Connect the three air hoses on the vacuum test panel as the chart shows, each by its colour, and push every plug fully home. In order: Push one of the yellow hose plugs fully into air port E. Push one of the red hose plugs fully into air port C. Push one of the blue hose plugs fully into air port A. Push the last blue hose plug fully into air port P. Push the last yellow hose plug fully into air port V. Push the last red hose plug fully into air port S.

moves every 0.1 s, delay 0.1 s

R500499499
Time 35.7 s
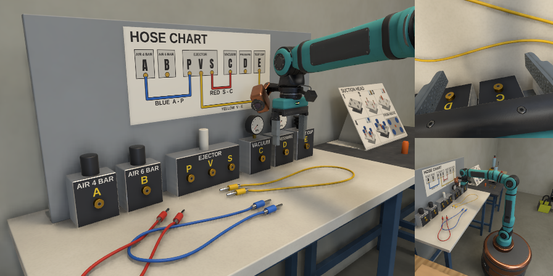C512 R558555488500600500421500439110

R499499498
R496499497501499501491
R489499494503494503500
R480500490506488505488
R471502486509481509500
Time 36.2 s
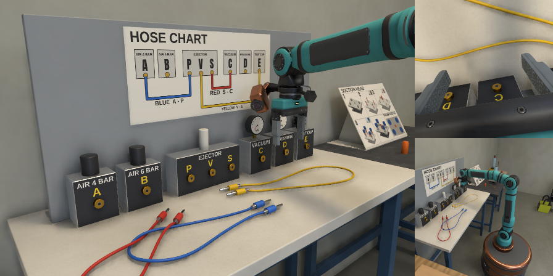C512 R556555488499600501423500437091

R465504483512475512488
R462506481513471516500
R460508480513469518488
R460509480512468520500
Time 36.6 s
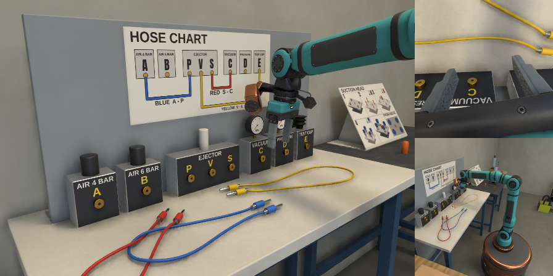C512 R546557483485598511441500419067

R460511480510467521488
R461513480508467522500
R463515481506467523488
R465517482504467524500
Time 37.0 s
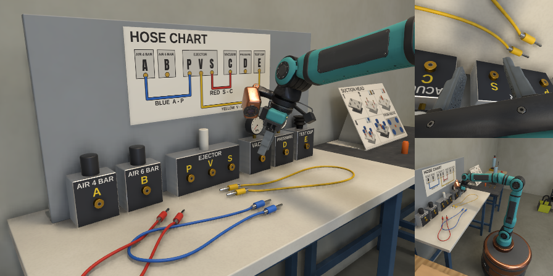C512 R533560477461591511473500404043

R467519484503467524492
R470520485501469523500
R474520488499472521500
R481518491498478517500
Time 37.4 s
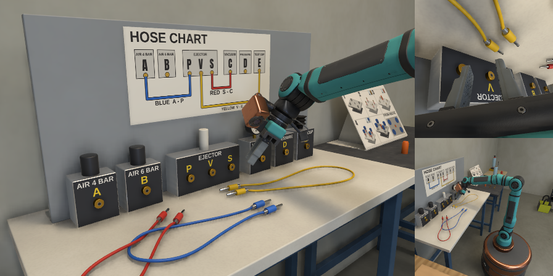C512 R523567472439579496507500400033

R487513494498485511500
R493507496499492506500
R497503497500496503503
hold
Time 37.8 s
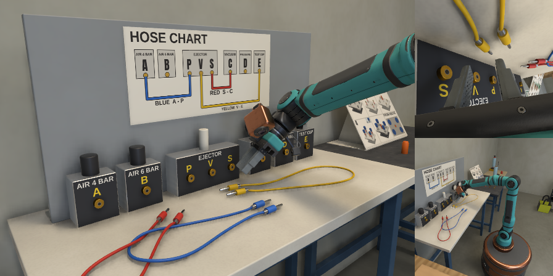C512 R519571470432571484523500403033

hold
R501499499500500500496
hold
hold
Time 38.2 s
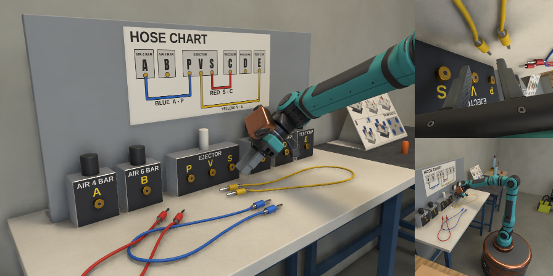C512 R519571470431571484524500403032

hold
hold
hold
R500498499
hold
hold
R501498499
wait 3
R499501498
R497503498500502500500
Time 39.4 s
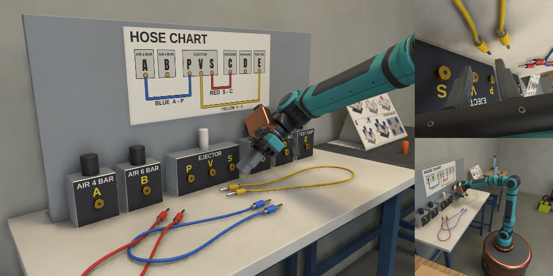C512 R519571470431571484524500403032

R492509497500504500500
R487515497500506500500
R485520497500506500500
R485521497500506500500
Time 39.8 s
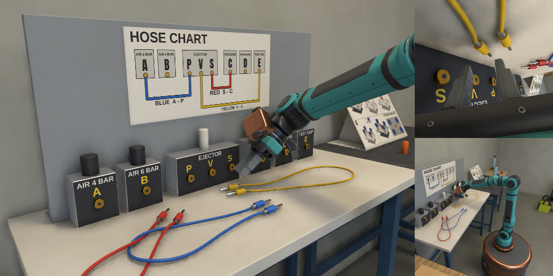C512 R517574469431571486520500402032

R490521497
R494518498
R497514498
R498509499
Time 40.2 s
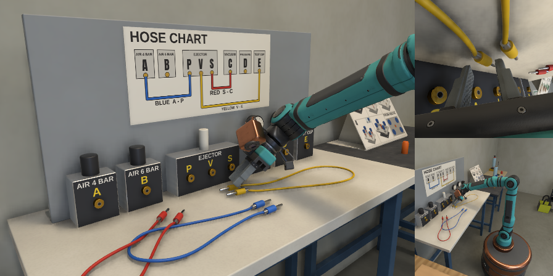C512 R513580469430571489515500401032

hold
hold
R500500499
R500499499500500500468
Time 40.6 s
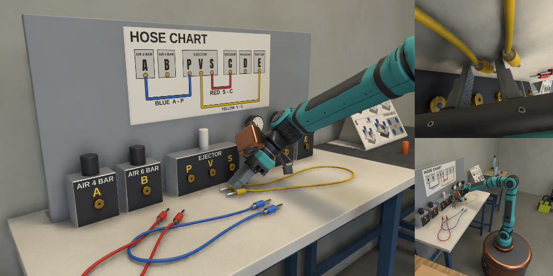C512 R513582469430571489515500401032

hold
hold
hold
hold
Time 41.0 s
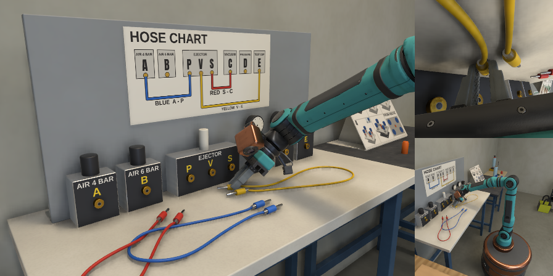C512 R513582469430571489515500401015

hold
R502496500
R504491501500501500500
R514479506500505500500
R526467513500510500500
R543460523500517500500
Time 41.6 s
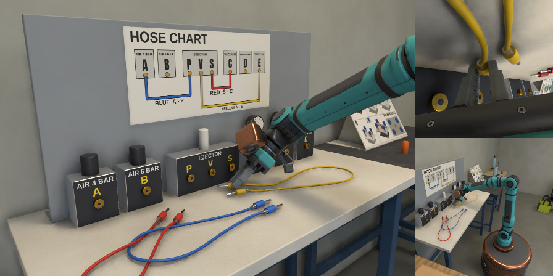C512 R515579470430571490513500401015

R558460532501522500500
R569468539501525500500
R576475543501526500500
R579484546501526500500
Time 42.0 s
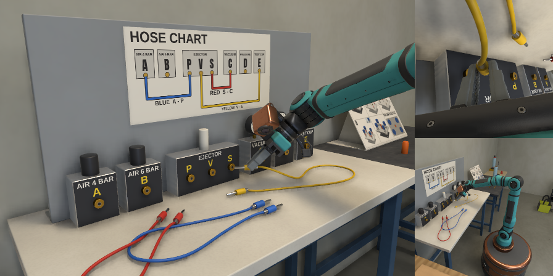C512 R532568479429571506491500400015

R581489547500526500500
R581495549500526499500
R582498549500526499500
R581502551501526499500
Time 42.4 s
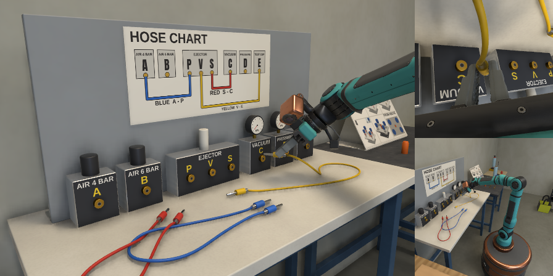C512 R556565494433570524466499406015

R581505552501526499500
R578509555501527499500
R575513556501528499500
R564517556500528499500
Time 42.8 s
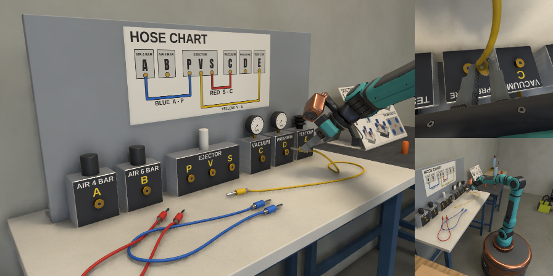C512 R580567510442570541442499419015

R552519552501525499500
R534516540501519499500
R519511526501512499500
R508506513
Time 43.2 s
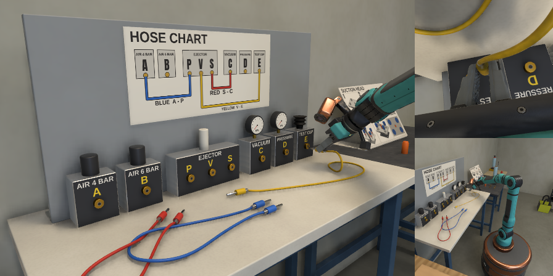C512 R595572526454571554424500435015

R502502505500503500500
hold
hold
hold
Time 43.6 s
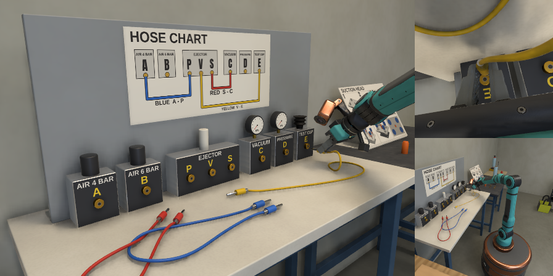C512 R596573528457571556421500439015

R500499499
hold
R500498500
R501497502
R501496505
R501496507500500499500
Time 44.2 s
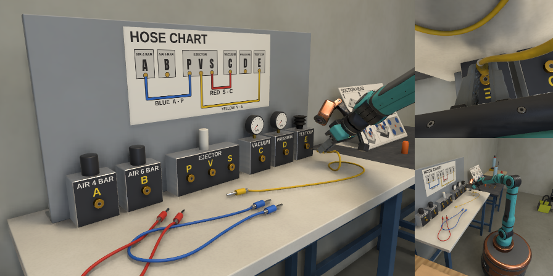C512 R597573529456571556421500439015

R500496509
R497496510
R494497510
R492498511
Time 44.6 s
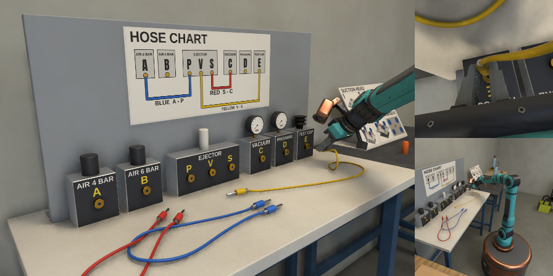C512 R596573532457571555421500439015

R490498511
R489498513
R488499516
R488499516500501500500
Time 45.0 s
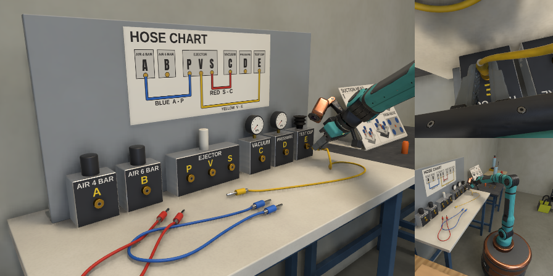C512 R593572536457571555421500438015

R489499515
R489499514
R490500514
R491499512
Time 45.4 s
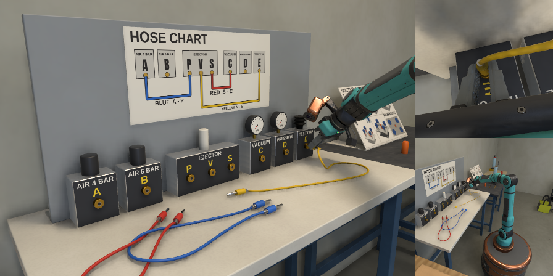C512 R591572539457572554421500439015

hold
hold
hold
hold
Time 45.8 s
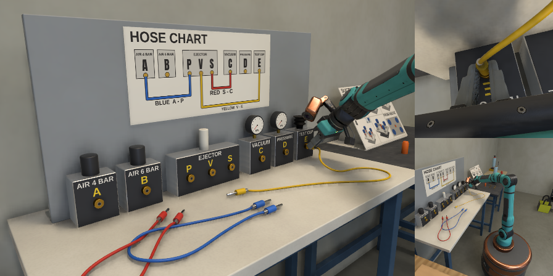C512 R590572539458573553421499439015

hold
R494499508
hold
hold
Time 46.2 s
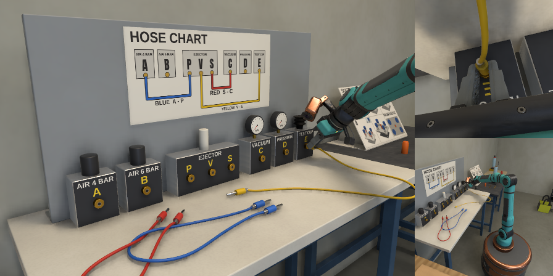C512 R590572539458573554421500439015

hold
hold
R497499504
R499499501
R500499500
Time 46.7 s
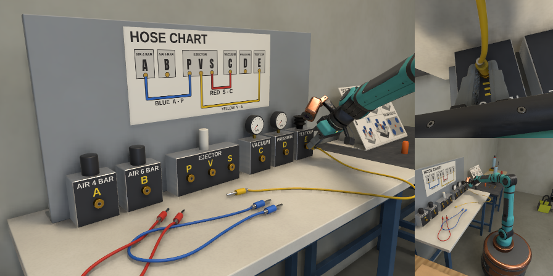C512 R590572539458573554421500439015

R499499500502500501517
hold
hold
hold
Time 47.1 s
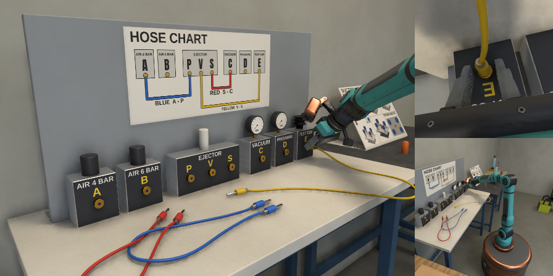C512 R590573540458572555421500439032

hold
hold
hold
R500495498
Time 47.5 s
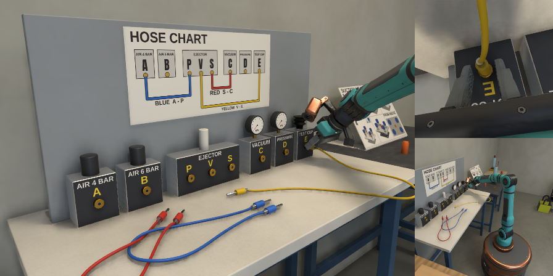C512 R590573540457572555421500439032

R500489496
R498474490500501500500
R495459481500503500500
R487446470501506500500
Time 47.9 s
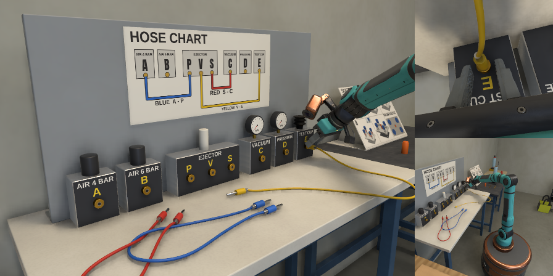C512 R590567538458572555420500439032

R478439460501509500500
R468441451501511500500
R461447445500512500500
R454455440500512500500
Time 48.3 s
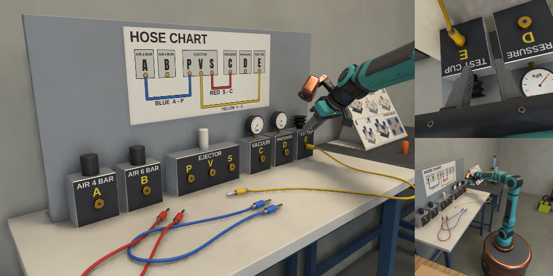C512 R582550525464571560415500448032

R450462438500512500500
R447469436500512500500
R445474436500512501500
R443479436500512501500
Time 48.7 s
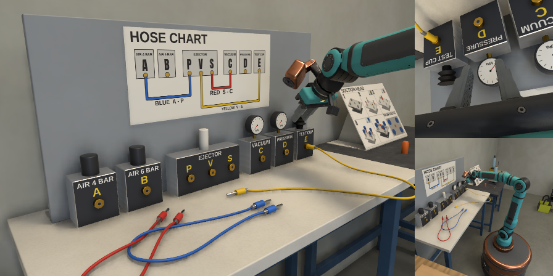C512 R566540506472572564409501460032

R442483436500512501500
R441487436500511501500
R441490436501511501500
R440493436501511501500
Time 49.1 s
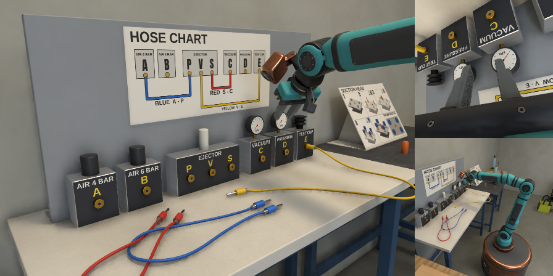C512 R548535486480571567404500471032

R440496436500511500500
R439499436500511500500
R439502436500511500500
R438505437500512501500
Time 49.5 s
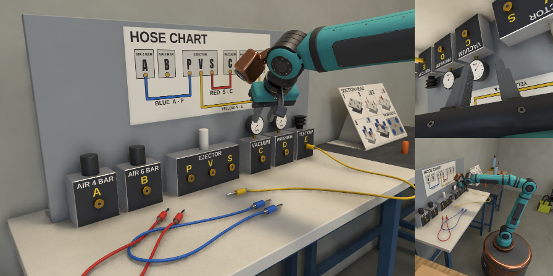C512 R530535467488571570401501483032

R438509437500512501500
R438512438499512501500
R439516438499512500500
R439520439499512500500
